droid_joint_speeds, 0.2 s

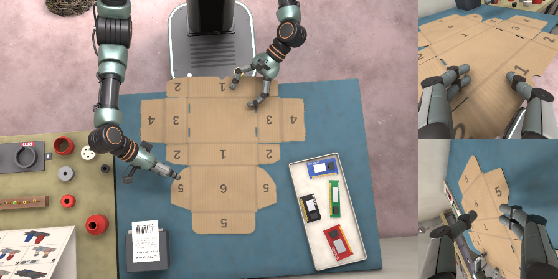R joints 31 10 71 50 -79 118, 660 -174 941, 38 63 -68, -35 -58 -73, 39, tips 0 -29 146, 12 27 147, -12 27 147. L joints -25 -7 117 46 -56 18, 419 67 881, 61 -62 -49, -75 -65 -11, 64, tips 0 42 146, 12 -40 147, -12 -39 147. Torso joints 767. Base. Camera 754 -64 2161, -15 1 -99, 7 100 0

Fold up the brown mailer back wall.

[0.00, 0.00, 0.00, 0.00, 0.00, 0.00, 0.69, 0.000, 0.000, 0.000, 0.000, 0.000, 0.000, 0.000, 0.000, 0.000, 0.00, 0.01, 0.01, 0.00, 0.00, 0.01, 0.51, 0.000, -0.002, -0.007, 0.000, 0.000, 0.000, 0.000, 0.000, 0.000, 0.000, 0.000, 0.000, 0.00]
